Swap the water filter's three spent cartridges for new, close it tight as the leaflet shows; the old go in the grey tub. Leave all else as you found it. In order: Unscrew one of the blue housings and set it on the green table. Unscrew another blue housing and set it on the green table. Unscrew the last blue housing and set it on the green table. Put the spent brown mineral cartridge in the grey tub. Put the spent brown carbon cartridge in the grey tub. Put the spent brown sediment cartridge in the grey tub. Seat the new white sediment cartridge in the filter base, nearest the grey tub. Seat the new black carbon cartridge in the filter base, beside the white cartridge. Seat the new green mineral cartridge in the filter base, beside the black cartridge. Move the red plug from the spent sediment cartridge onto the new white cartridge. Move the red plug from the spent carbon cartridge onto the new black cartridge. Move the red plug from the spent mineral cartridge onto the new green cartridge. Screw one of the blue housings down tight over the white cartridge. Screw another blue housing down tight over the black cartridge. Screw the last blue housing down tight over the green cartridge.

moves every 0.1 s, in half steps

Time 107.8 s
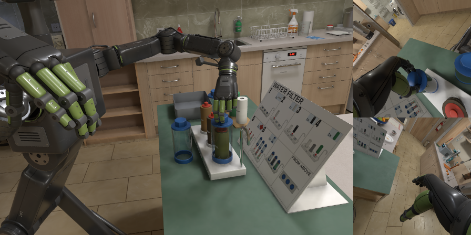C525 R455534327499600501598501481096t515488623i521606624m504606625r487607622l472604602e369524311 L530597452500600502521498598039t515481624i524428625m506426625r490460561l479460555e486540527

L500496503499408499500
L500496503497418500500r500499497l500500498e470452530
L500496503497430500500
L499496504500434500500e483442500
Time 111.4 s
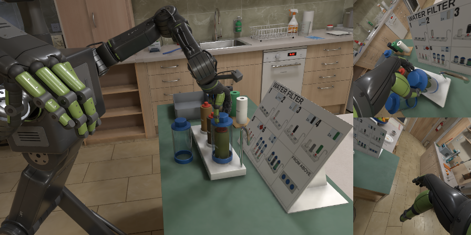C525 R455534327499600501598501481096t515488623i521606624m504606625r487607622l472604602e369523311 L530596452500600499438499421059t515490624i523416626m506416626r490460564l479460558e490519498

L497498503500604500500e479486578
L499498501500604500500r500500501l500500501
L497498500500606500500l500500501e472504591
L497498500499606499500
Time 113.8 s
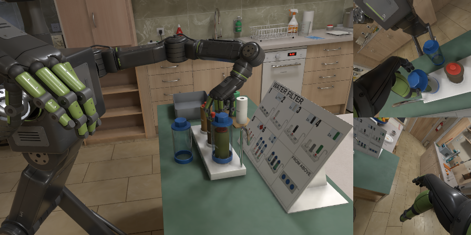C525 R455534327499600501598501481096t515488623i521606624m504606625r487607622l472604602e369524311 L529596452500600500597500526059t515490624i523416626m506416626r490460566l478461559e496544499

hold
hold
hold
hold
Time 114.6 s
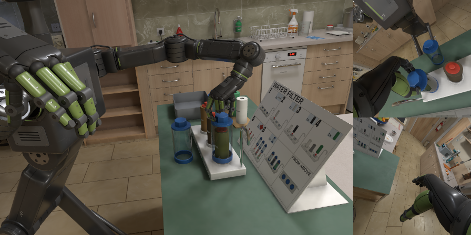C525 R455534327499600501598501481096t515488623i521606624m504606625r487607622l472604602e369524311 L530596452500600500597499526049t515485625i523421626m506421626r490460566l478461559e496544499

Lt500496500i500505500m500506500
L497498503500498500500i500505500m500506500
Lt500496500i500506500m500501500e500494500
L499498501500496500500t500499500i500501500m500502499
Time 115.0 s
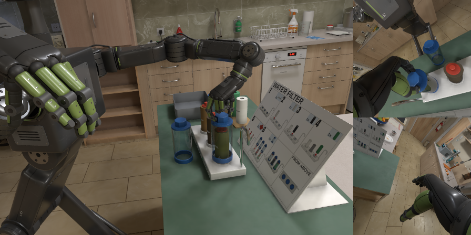C525 R455534327499600501598501480096t515488623i521606624m504606625r487607622l472604602e369524311 L530596452500600501596500527043t515483625i524426626m506425626r490460566l478461559e496544499

L499498501500476500500t501488498i500505499m500506498r500500499l501500499
L499498501500452500500t501478495i499510497m500512496r500500497l501500497
L500498503497424500500t503471492i499514496m500515495e485496572
L497496503497404500500i498514497r500500497
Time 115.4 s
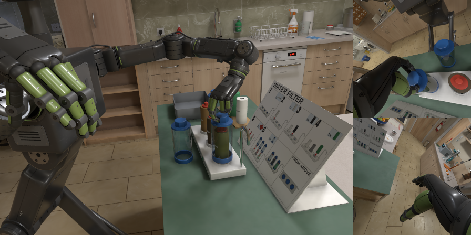C525 R455534327499600501598501481096t515488623i521606624m504606625r487607622l472604602e369524311 L530596452500600501575499566039t515480624i524426625m507426625r490460563l479461557e494543509

L497496503497396500500t503472492i498516497m499516495r500500497l501500498
L499496501499394501500l501499498e458486594
L499496501499396501500r500500497l500499498
L499496501499398499500r500500497l500500498
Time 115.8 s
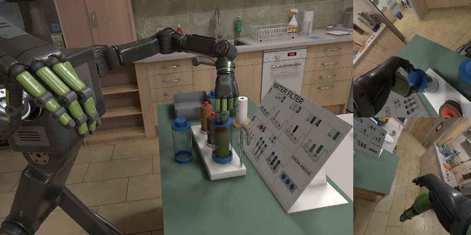C525 R455534327499600501598501481096t515488623i521606624m504606625r487607622l472604602e369524311 L530596452499600502507498600039t515480624i524427626m506426625r491460560l479460554e486541528

L500496500499410499500e462454547
L499496501497422500500t504472492r499499498l500500498
L499496501497428500500
L499496501497432500500
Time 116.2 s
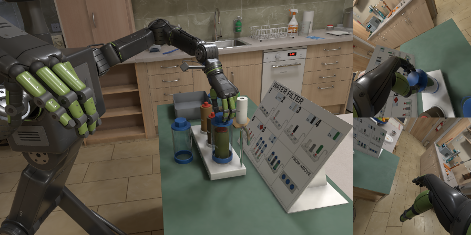C525 R455534327499600501598501480096t515488623i521606624m504606625r487607622l472604602e369524311 L530596452499600501450499586039t515480624i524427626m506427625r490459558l479460552e479531535

L499496501499434501500r500499499l500499499
L497498500500436500500e500476489
L497498500500430500500e511510489
L499498501499420501500r500499499l500499499e520532489
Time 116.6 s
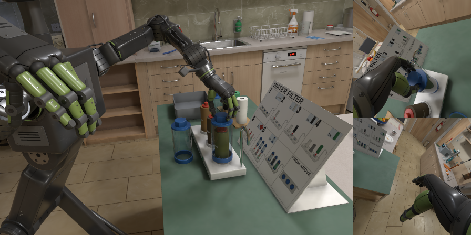C525 R455534327499600501598501481096t515488623i521606624m504606625r487607622l472604602e369524311 L530596452499600500414499550039t515480624i524427626m506426625r490459557l478459552e479527534

L500498503499412501500
L500498503500404500500
L499498501501396501500
L499498501501394501500
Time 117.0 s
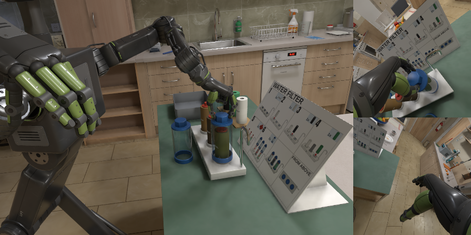C525 R455534327499600501598501480096t515488623i521606624m504606625r487607622l472604602e369524311 L530595452499600499401499489039t515480624i524427626m506427625r490458556l478458551e486528523

L500498503500392500500e534486404
L499498504500392500500e526486402
L499498504501392501500
L497500503500392503500e515498414
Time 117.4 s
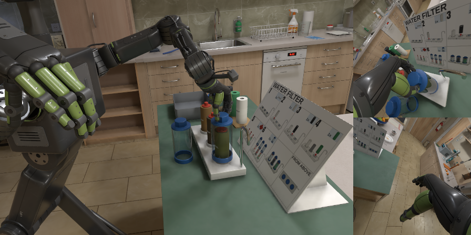C525 R455534327499600501598501480096t515488623i521606624m504606625r487607622l472604602e369524311 L530595452501600499447500415039t515481624i524428626m506427625r490458556l478458551e492527503

L497500503500392503500e505484415
L497500503500392503500e503490421
L497498503499398501500
L497498503499420501500e506520463
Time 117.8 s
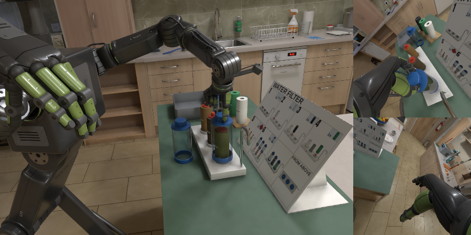C525 R455534327499600501598501480096t515488623i521606624m504606625r487607622l472604602e369523311 L530595452501600500522500402039t516481624i524428626m506427625r490458556l478458551e493526488

L497498503499446501500t504471492m500514496r500499499
L497496503500472500500
L497494503
L499490501
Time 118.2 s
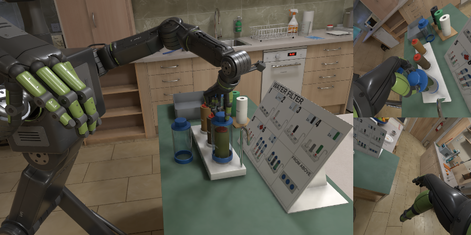C525 R455534327499600501598501481096t515488623i521606624m504606625r487607622l472604602e369523311 L530595452500600500539500408039t517481624i524427626m506427625r490457556l478458551e494528485

L499490501
hold
L497496503
hold
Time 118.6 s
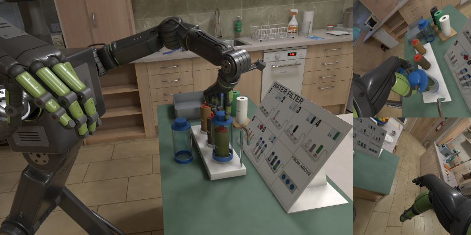C525 R455534327499600501598501480096t515488623i521606624m504606625r487607622l472604602e369524311 L530594452500600500539500408039t517481624i524427626m506427625r490457556l478458551e494528485

hold
L497486503
L497472503500502500500
L499454501500514500500e490468499
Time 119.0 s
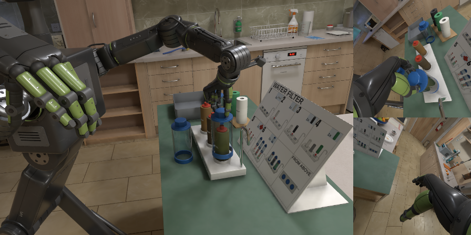C525 R455534327499600501598501481096t515488623i521606624m504606625r487607622l472604602e369524311 L530590452500600500537500407039t517481624i524427626m506428625r490457556l478458551e493526485

L499438501500528500500e482448499
L497414503500546500500e473432507
L497398503500558500500e468430519
L497386503500564500500t501471492i497515496m500513496e458422523
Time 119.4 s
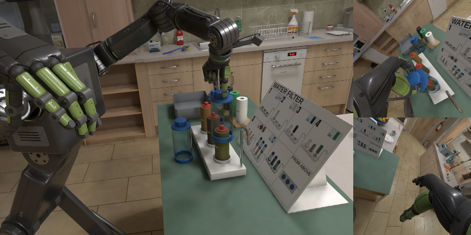C525 R455534327499600501598501481096t515488623i521606624m504606625r487607622l472604602e369524311 L530571452500600500501500400039t517481624i524427626m506428626r490457555l478458551e488513488

L492388503500568500500e452420526
L463410494501574499500e451432541
L432438483500578500500e461456557
L407466475500574500500
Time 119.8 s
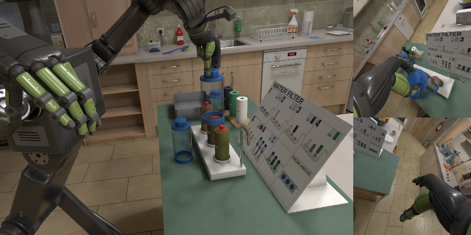C525 R455534327499600501598501481096t515488623i521606624m504606625r487607622l472604602e369524311 L523555450500600500453500412039t516481624i523427626m506427626r490457555l478458551e478498497

L395488472500570500500
L395514472500574500500
L408534476500576500500
L443568486500576500500
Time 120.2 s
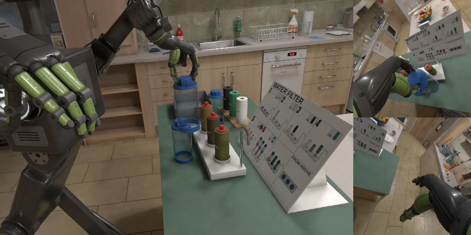C525 R455534327499600501598501481096t515488623i521606624m504606625r487607622l472604602e369523311 L500559443501600500410501457039t516481624i523427626m506427626r490457555l478458551e474496507

L476598496500574503500e526548545
L493612501500570503500e530562547
L500614503499568501500e530572547
L501614501499566501500e527580547
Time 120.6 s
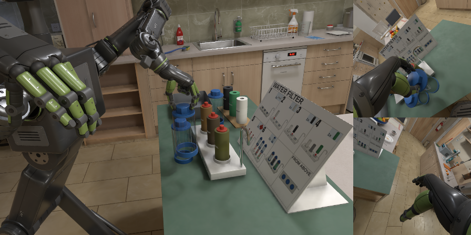C525 R455534327499600501598501481096t515488623i521606624m504606625r487607622l472604602e369523311 L498583443500600500400500510039t516481624i523427626m506427626r490457555l478458551e480509517

L500606503500562500500e521578544
L499590501500552500500e516568538
L500570503497538500500e509552528
L501548504497522500500
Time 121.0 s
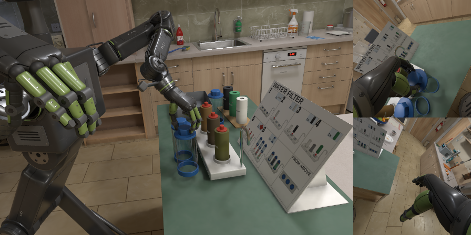C525 R455534327499600501598501480096t515488623i521606624m504606625r487607622l472604602e369524311 L498601443500600500410500544039t516481624i523427626m506427626r490457555l478458551e483523525

L500530503500510500500
L500522503
L500516503
L499508504
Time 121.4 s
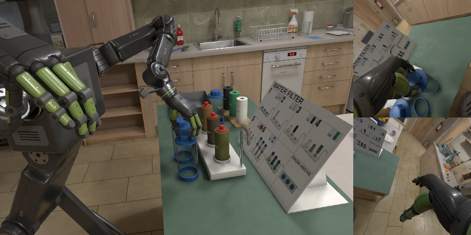C525 R455534327499600501598501481096t515488623i521606624m504606625r487607622l472604602e369524311 L498606442500600501411500546039t516481624i523427625m506427626r490457555l478458551e484527525

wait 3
L500502503t500485497i499508498m500507498
Lt500501500i500501500m500501500
Lt500502500i500498500m500498500
Lt500504500i500496500m500496500
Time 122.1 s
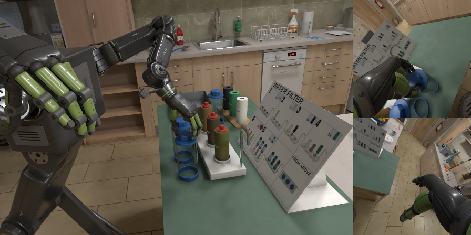C525 R455534327499600501598501480096t515488623i521606624m504606625r487607622l472604602e369524311 L498606443500600501411500546043t516484624i523426626m506426626r490457555l478458551e485527525

Lt500508500i500489500m500489500r500501502l500501501
L499496501t499515499i500482499m500483499r500502506l501503503
L499486501t499511500i500488500m500488500r500501504l500501504
L499472501t499506500r500503504l500501503
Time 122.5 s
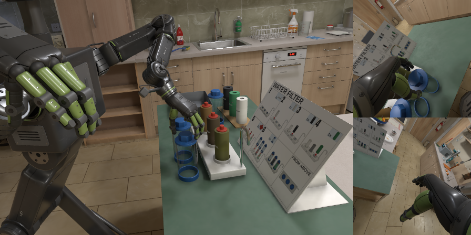C525 R455534327499600501598501481096t515488623i521606624m504606625r487607622l472604602e369524311 L498605443500600501411499546071t515496624i523410625m506410625r490459560l478460554e484527525

L500448503r500501505l500500506
L509430506t500499500i501501500e473458518
L538434515499494499500e470464521
L569450524499488499500r500500502e477482523
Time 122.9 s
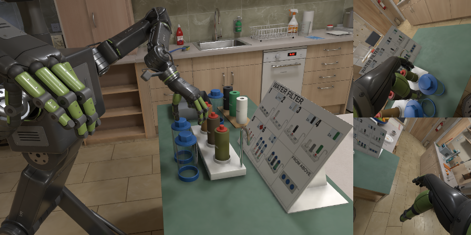C525 R455534327499600501598501481096t515488623i521606624m504606625r487607622l472604602e369524311 L504592444500600500410500543071t515496624i524411625m506410626r490460565l478461559e479520529

L592472529499486501500r500500501e489498517
L601490532499484501500e499508507
L593498531500484500500e504510501
L578500527500488497500e507510496
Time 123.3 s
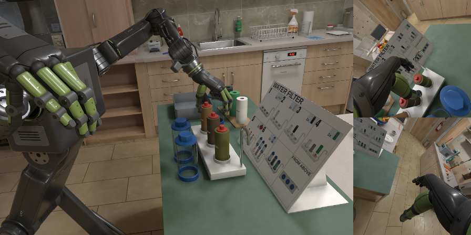C525 R455534327499600501598501481096t515488623i521606624m504606625r487607622l472604602e369524311 L525590451499600500406499533070t515496624i524411625m506410626r490460566l478460559e478520531

L550504518500492497500
L524508510
L509506506500498500500
hold
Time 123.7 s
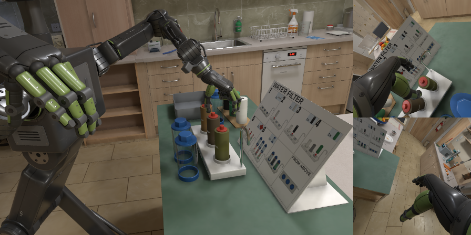C525 R455534327499600501598501480096t515488623i521606624m504606625r487607622l472604602e369524311 L530591453500600500405500530070t515496624i524411625m506410626r490460566l478460559e479522530

hold
L499498501
L499500501t500499500
L499510501i500501500m500501499
L497526500499500499500
L497550500
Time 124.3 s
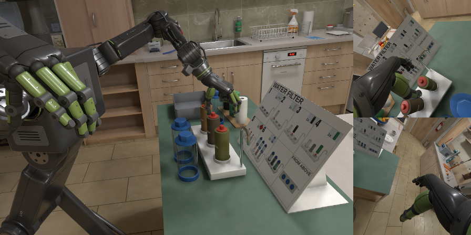C525 R455534327499600501598501481096t515488623i521606624m504606625r487607622l472604602e369524311 L530594452500600500405500530069t515495624i524411625m506411625r490460566l478460559e480524530

L499568501
L499568501e516530490
L499558501e513522490
L499544501
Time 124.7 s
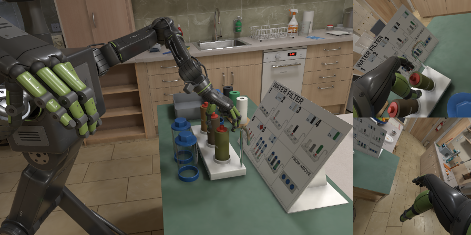C525 R455534327499600501598501481096t515488623i521606624m504606625r487607622l472604602e369524311 L530607452500600500405500530069t515495624i524412625m506411625r490460566l478460559e484530528

L499530501
L497516503
hold
hold
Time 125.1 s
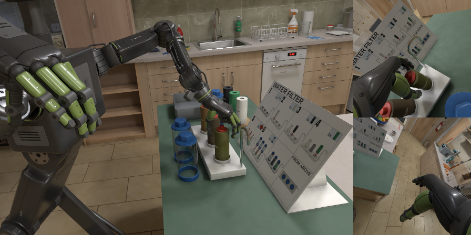C525 R455534327499600501598501481096t515488623i521606624m504606625r487607622l472604602e369524311 L530613452500600500405500530069t515495624i524412625m506411625r490460566l478460559e485533527

hold
Lt500495500i500505500m500505500
L499498501501498499500
Lt500495500i500505500
Lt500495500i500505500m501505500
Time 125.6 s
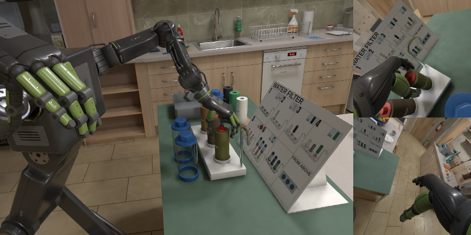C525 R455534327499600501598501481096t515488623i521606624m504606625r487607622l472604602e369524311 L530613452501600500404501529060t515491624i524416625m506416625r490460566l478460559e485533527

Lt500495500i500505500m501505500
Li500505500
Lt500496500i500505500m500504500
L499496501t500496500i500505500m500505500
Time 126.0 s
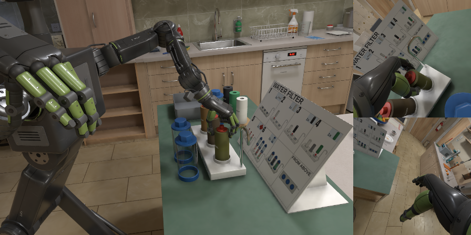C525 R455534327499600501598501481096t515488623i521606624m504606625r487607622l472604602e369524311 L530613452501600500404501529048t515485624i524423625m507422625r490460566l478460559e485533527

Lt500496500i500505500
L499498501500498500500t500501500i500501500m499500500
L497498503t501489499i499504499m499503499r500499499l501500499
Lt502478496i499509498m499508498r500500497l501500497
